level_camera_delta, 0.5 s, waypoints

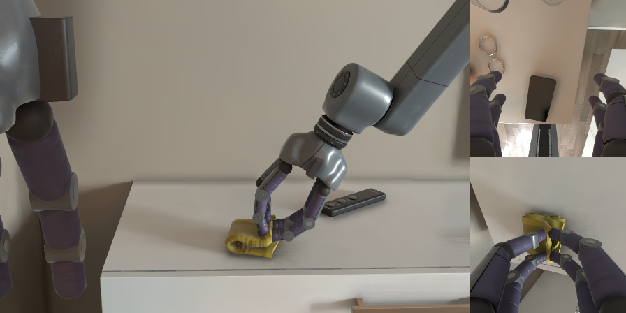R 68 399 909, -48 87 7, 87 49 -11, 0, tips 22 -10 176, 22 9 177, -22 10 176, -22 -9 177. L -114 168 220, 0 100 0, -5 0 100, 151, tips 22 88 176, 22 -88 176, -22 -88 176, -22 88 176. Camera 444, 0 29 96, 100 -1 0

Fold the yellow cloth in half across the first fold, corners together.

R502500500500500500499t500529483i500457472m500459474r500542473 L499500500
